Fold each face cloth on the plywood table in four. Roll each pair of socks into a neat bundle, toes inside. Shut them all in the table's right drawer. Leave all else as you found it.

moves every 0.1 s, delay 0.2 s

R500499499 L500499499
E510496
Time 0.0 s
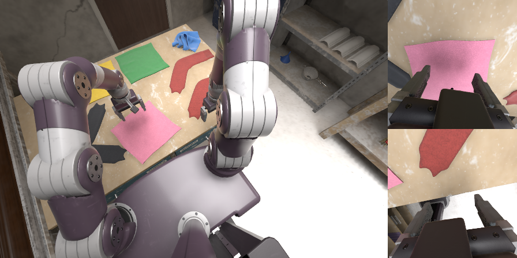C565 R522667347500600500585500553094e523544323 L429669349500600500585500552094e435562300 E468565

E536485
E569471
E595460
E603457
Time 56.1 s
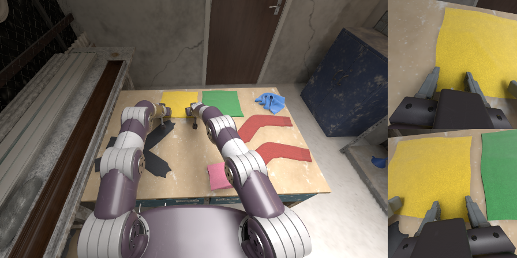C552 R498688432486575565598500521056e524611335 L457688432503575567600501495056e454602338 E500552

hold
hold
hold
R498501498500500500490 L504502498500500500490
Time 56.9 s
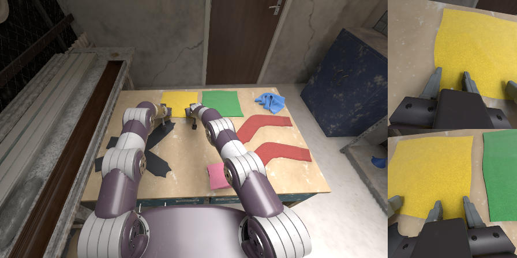C552 R497689433486574566598500521040e523613336 L458689433503574568600501495044e454603339 E500552

hold
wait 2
R497500498500500500490 L504502498500500500490
R494500498500500500490 L507502498500500500490
R496501498500500500490 L506502497499500500490
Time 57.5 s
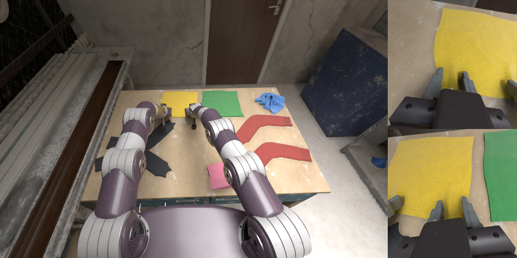C552 R497689433486574566598500521040e523614335 L458689433504574567600501494040e455603339 E500552

L502502497499500500494
R500500498
hold
hold
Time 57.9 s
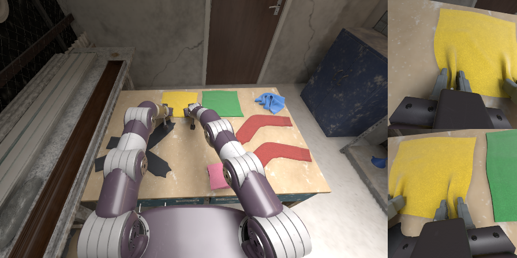C552 R495689433486574566598500521023e522615335 L460689433504574568600500494024e456603339 E500552

hold
R497500499499500500490 L504502498499500500490
R495500499499500500490 L506502498499500500490
R497501498500500500495 L504502497499500500495
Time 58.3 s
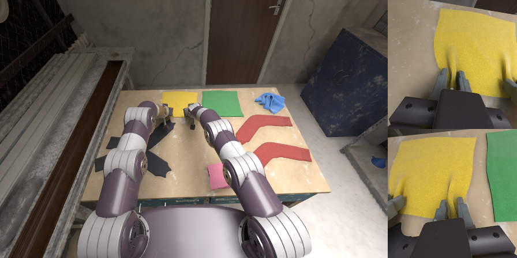C552 R495689433486574566598500521023e522615335 L460689433504574568600500494024e456603339 E500552

hold
L501502498499500500497
hold
hold
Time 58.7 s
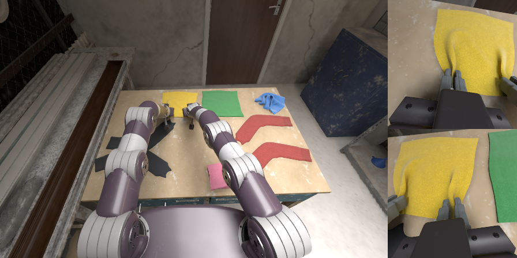C552 R493689433486574566598500521014e521616335 L462689433504574567600500494010e456603339 E500552

hold
R500500498500500500495
hold
R501501498
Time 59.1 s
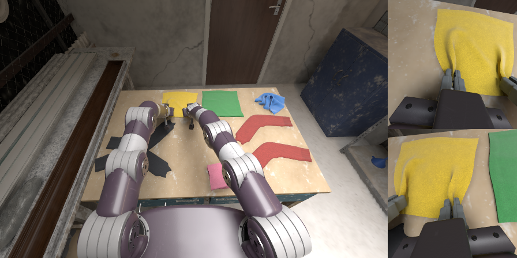C552 R493689433486574566598500521009e521616335 L462689433504574567600500494007e457603339 E500552

hold
hold
hold
hold
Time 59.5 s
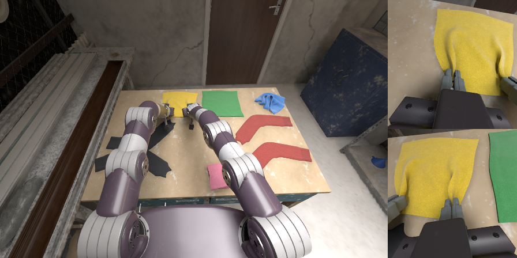C552 R493689433486574566598500521005e521616335 L462689433504574567600500494007e457603339 E500552

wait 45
R501494496498500500500 L500495496
R501486494497500499500 L500487494498500500500
R501476492497500499500 L500477492497500500500
R501469489497500499500 L500470490496500501500
R502467487495500499500 L500467489495499501500
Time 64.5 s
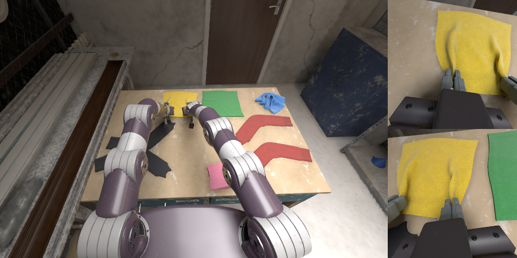C552 R493686431486576564598500521005e521612334 L462685431504575566600500494007e457600338 E500552

R502467487495500499500 L501467488494499500500
R502466486494500499500 L502467487494500500500
R503465485494500498500 L502465486494500500500
R504464484494500498500 L503465484494500501500
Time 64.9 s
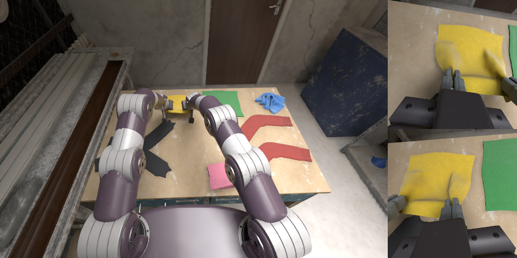C552 R494672427487579560598500521005e521596333 L462672427503580560600500495007e457586336 E500552

R504465484494500499500 L504466484494500501500
R505467484494500499500 L506467485494500500500
R506469486494500499500 L507469487494500500500
R507473490494500498500 L507473490494500501500
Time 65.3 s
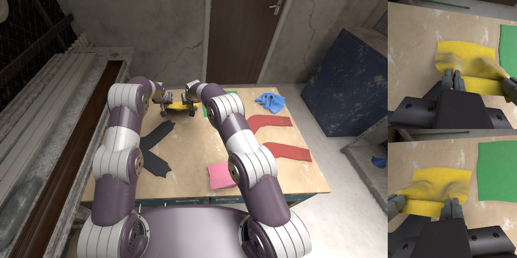C552 R495657421488584553598500521005e522582330 L463657421503584554600500495007e457573331 E500552

R510478493495500499500 L509478493494500501500
R518481496496500499500 L518481496496500500500
R527482497497500499500 L528482497497500500500
R536483498497500499500 L536483497497500500500
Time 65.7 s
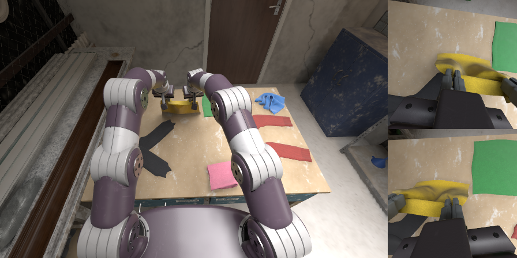C552 R499647417490588546598500521005e524574327 L467647417502588547600500495007e459567327 E500552

R542484498 L541485498497501500500
R540487498498500500500 L540488498
R535491497497501499500 L535491498498500500500
R523495496496501499500 L523496496497500500500
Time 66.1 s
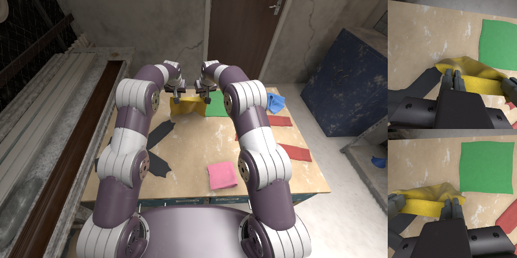C552 R514640416491590543598500521005e532568326 L483640417502590543600500494007e466567326 E500552

R512500494496500499500 L513500494496500500500
R505510488496500498500 L505510488496500500500
R501520481495500498500 L501520482495500500500
R500527476495500499500 L500527476495500500500
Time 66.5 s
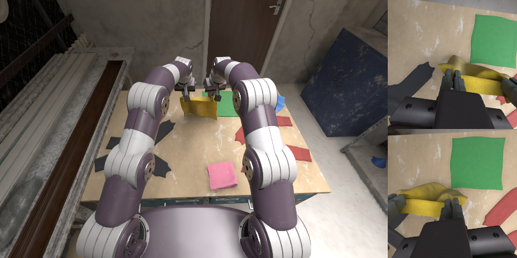C552 R523640415492592538598500521005e537567326 L492640415502592539600501495007e471571327 E500552

R501531473494500499500 L500532472494500500500
R501530473494500499500 L500530472494500500500
R501527474494500499500 L499527474494500500500
R500525474494500498500 L499525475495500500500
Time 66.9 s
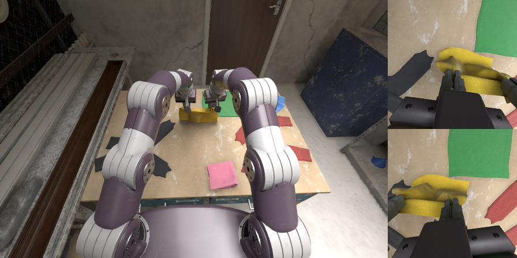C552 R523652405493595531598500521005e536566325 L492652405501595531600500495007e472569326 E500552

R500524475495500498500 L499524475495500501500
R500523475495500499500 L499523475494500501500
R500523475494500499500 L500522475494500500500
R500523475494500499500 L500523474494500500500
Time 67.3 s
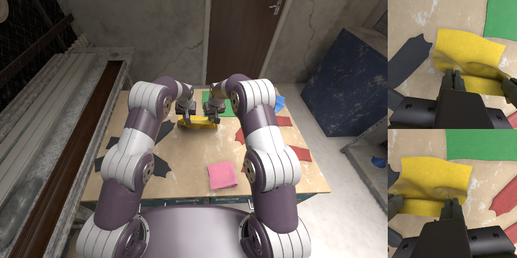C552 R523664394495597523598500521005e535566325 L492664394501597524600501495007e473569325 E500552

R500522474495500499500 L500522474494500500500
R501521473495500498500 L499521473494500500500
R501520473494500498500 L499520473495500501500
R500519472494500499500 L499520472494500501500
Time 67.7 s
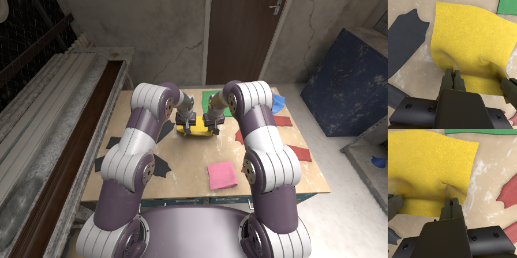C552 R523674383497599515598500520005e534568325 L492674384501599515600500495007e474570326 E500552

R500519472494500499500 L499519472494500500500
R500518471494500499500 L500518471494500500500
R501517471495500499500 L500517471494500500500
R501513476496500499500 L499513476495500500500
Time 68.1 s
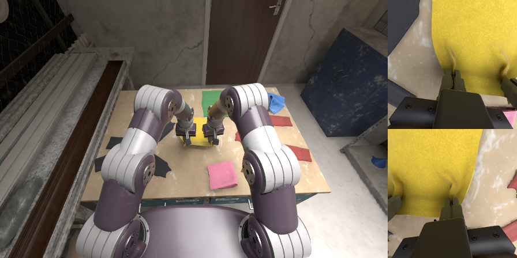C552 R523683372499600506598500520005e533570325 L492683372500600507600500495007e476572326 E500552

R500509483496500499500 L499509483497500500500
R500504491 L499505490
R501501496
hold
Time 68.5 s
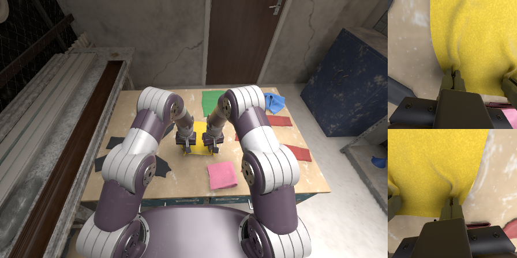C552 R523688363500600500598500520005e531572326 L492689363500600501600500495007e477574326 E500552

hold
R502499499500499499540 L498499499500500501540
R504499499500499499540 L496499499500500501540
R507500500500500500540 L493499499500500500540
R508499500500500500515 L491498500500501500519
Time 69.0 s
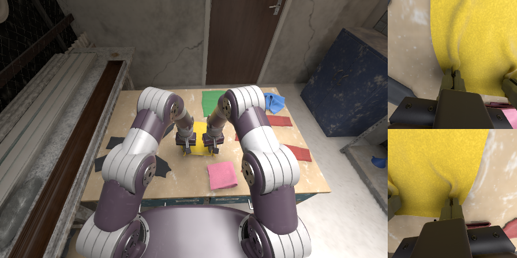C552 R523689363500600500598500521013e531572326 L491689363500600500600500495009e477574326 E500552

R509499499 L491499500
R509499499 L491499499500500500500
R507499499 L492499499
R505499499 L495499499
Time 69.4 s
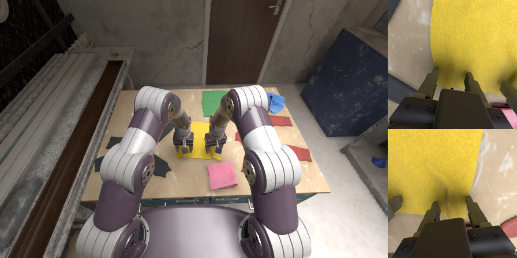C552 R527689363500600500598500521058e534572326 L488689363500600500600500494058e475573326 E500552

hold
L499499499
hold
hold
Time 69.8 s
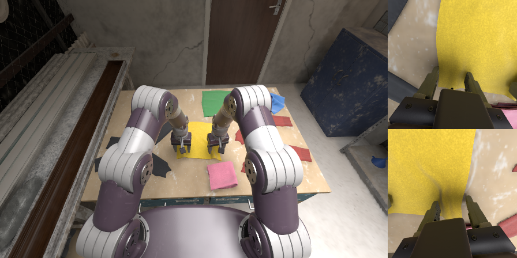C552 R529689363500600500598500521058e535571326 L486689363500600500600500494058e474573326 E500552

R501490500501498500536 L499491500500503500536
R503481501501494500500 L498482501500507500500
R504476503500491500500 L497476502500510500500
R504476504499488500500 L497476503500513500500
R502485505500486500500 L498484506500515500500
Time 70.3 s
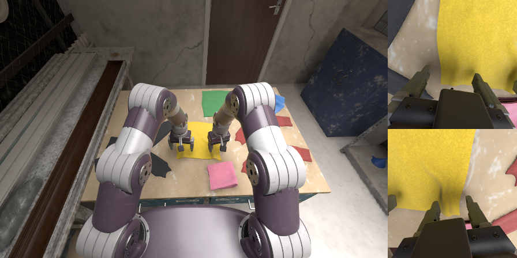C552 R530684363500600501596500527058e536568324 L485684363500600500599500487094e473570325 E500552

R500495506500486500500 L499494506500516500500
R500499506500485500500 L500499506500517500500
R500499506500485500500 L500500506500517500500
R500499506500485500500 L500500506500517501500
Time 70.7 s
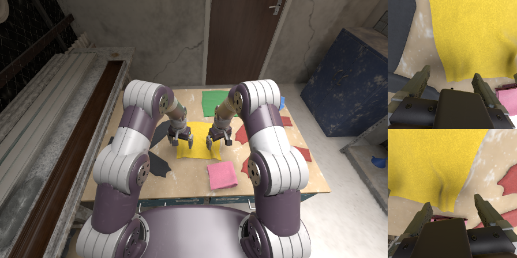C552 R531678366500600500589500546094e537565323 L484678366500600500594500465094e472567324 E500552

R500499506500485500500 L500499505500517501500
R500499506500485500500 L500499506501516500500
R499499507501485500500 L500499507501516500500
R499499507501485500500 L500499507500517500500
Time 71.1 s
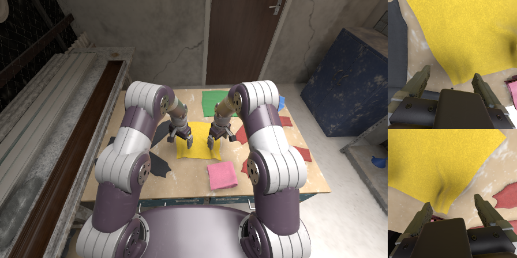C552 R531678369500600500576500565094e537567324 L484678369499600500581501442094e472568325 E500552

R499499507500485500500 L500499507500517500500
R500499508500485500500 L500499508500517500500
R500500508500485500500 L500499508500516500500
R500499508500486500500 L500500508500516500500
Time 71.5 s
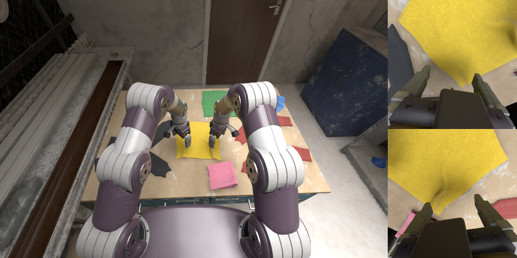C552 R531678373500600500558500581094e537568325 L485678373500600500564501423094e471570326 E500552

R499499508501486500500 L500499508501517500500
R499499508501485500500 L500499508501517500500
R499499509500485500500 L500499509500517500500
R499499509500485500500 L501499509500516500500
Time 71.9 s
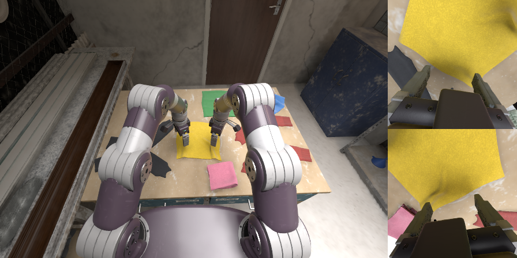C552 R531679376500600500539500592094e537571327 L485678376500600500542500409094e471572327 E500552

R499499509500485500500 L501499510500516500500
R499499510501485500500 L500499510500517500500
R499499509501486500500 L500499510501516500500
R499499508501488500500 L501499507501513500500
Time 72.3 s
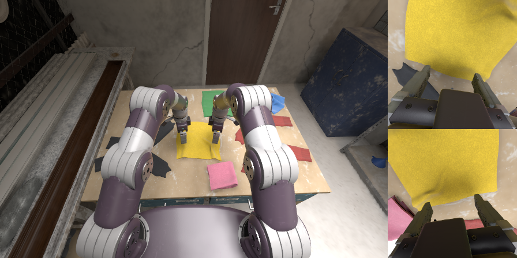C552 R530678381500600500516500599094e537574329 L485678381499600500518500402094e471576329 E500552

R500499505500492500500 L501499505501509500500
R500499502500496500500 L500499503500505500500
hold
hold
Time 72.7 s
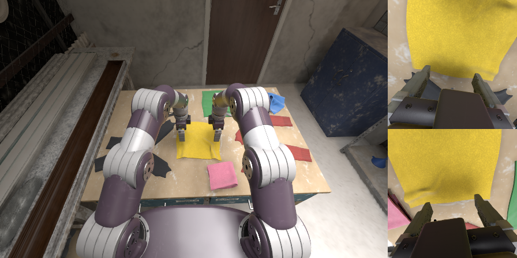C552 R530678384500600500501500600094e537576330 L485678384499600500500500400094e471578330 E500552

hold
R499502497500500500488 L500503497501500500488
R499506495500501500500 L500507496
R498510492500502500500 L500510496500502500500
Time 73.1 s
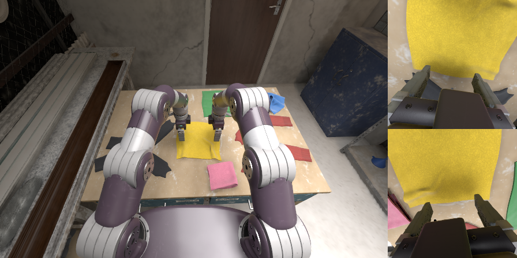C552 R530678384500600500500500600094e537576330 L485678384499600500499500400094e471579331 E500552

R498512491500502500500 L500512496
R498513492500502500500 L500513495500502500500
R499512494500502500500 L499512496500502500500
R499511496501502500500 L499511498500502500500
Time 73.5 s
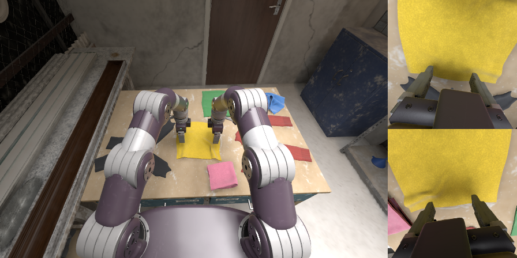C552 R529683381500600500503500600082e536577330 L485684383499600500497500400082e472581331 E500552

R499511498 L500511498
R500510499 L500511498
R500509499 L500509499
R500507499 L500506500
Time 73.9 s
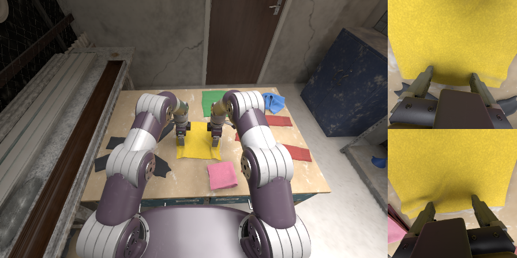C552 R529689380500600500505500600082e536580331 L485689382499600500495500400082e472584332 E500552

R500504499 L500504499
R500502499 L499504499
hold
hold
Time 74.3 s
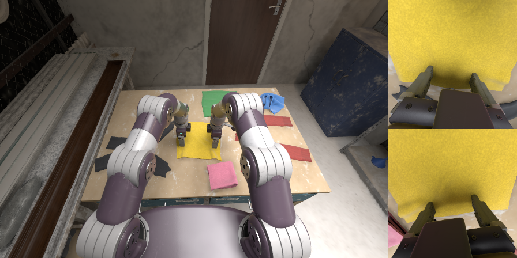C552 R529692381500600501505499600082e536583333 L485691383499600500495500400082e472586334 E500552

R500501500499500500490 L500504499500500500490
R500501500499500500490 L500504499500500500490
R500501499500500500490 L499504499500500500490
L499504499500500500492
hold
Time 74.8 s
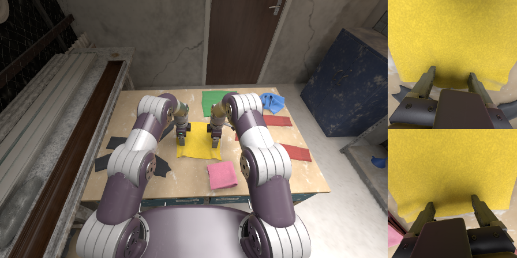C552 R529692381500600500505500600082e536583333 L485691383500600500495500400073e472587334 E500552

R500501499500500500492 L500504498500500500497
hold
hold
hold
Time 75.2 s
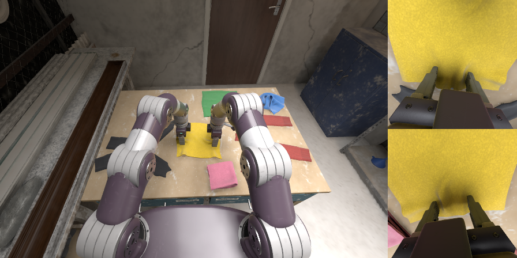C552 R529692381500600501505499600064e536583333 L485691383500600500495500400063e472586334 E500552

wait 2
L499504498500500500504
R500501499500500500490 L499504498500500500490
R500501499500500500490 L500504498500500500490
R500501499500500500490 L500504498500500500490
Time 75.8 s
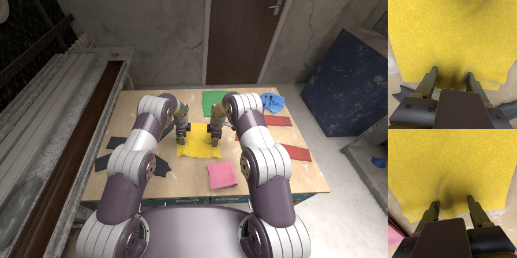C552 R529692381500600501505499600064e536583333 L485691383500600501495501400066e472586334 E500552

L499504498500500500490
L499504498500500500490
hold
L500504498500500500497
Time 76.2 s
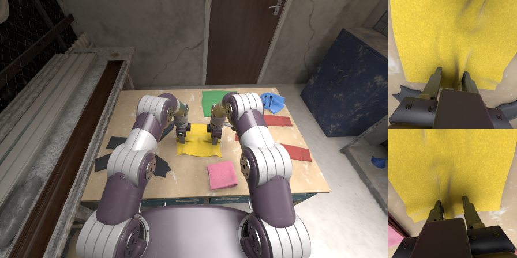C552 R529692381500600501505499600044e536583333 L485691383500600501494501400046e472586334 E500552

hold
hold
hold
R500501499500500500490 L499504498499499500490
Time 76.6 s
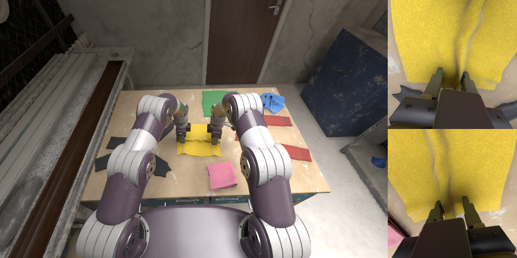C552 R529692381500600501505499600044e536583333 L485691383500600501494501400043e472586334 E500552

R500501499500500500490 L499504498499499500490
R500501499499500500490 L500504498500500500490
hold
R500501499500500500497
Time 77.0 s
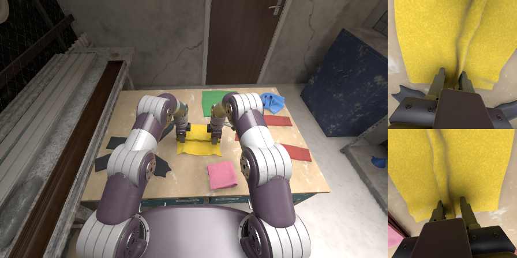C552 R529692381500600501505499600025e536583333 L485691383500600500495500400024e472586334 E500552

hold
hold
hold
R500501499500500500490 L499504498500500500490
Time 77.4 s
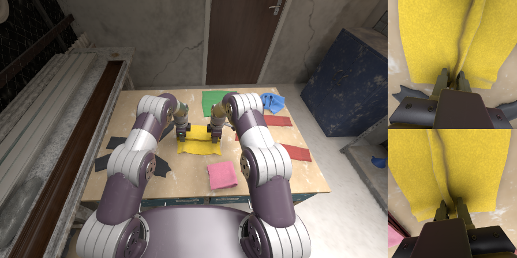C552 R529692381500600500505500600022e536583333 L485691383500600501495501400024e472586334 E500552

R500501499500500500490 L499504498500500500490
R500501499500500500493 L500504498499500500491
R500501499500500500493 L500504498499500500493
R500501499500500500495 L500504498500500500495
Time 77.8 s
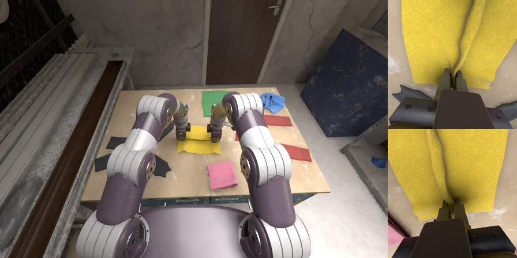C552 R529691381500600501505499600010e536583333 L485691383500600501495501400010e472586334 E500552

R500501499500500500495 L500504498500500500495
R500501499499500500495
hold
hold
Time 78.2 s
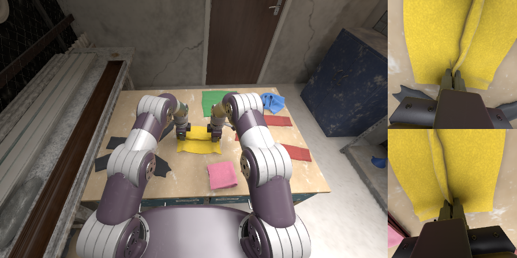C552 R529691381500600501505499600009e536583333 L485691383500600501495501400008e472586334 E500552

hold
hold
R500496499 L500499498
R500490499 L500493498
R500483499 L500484498
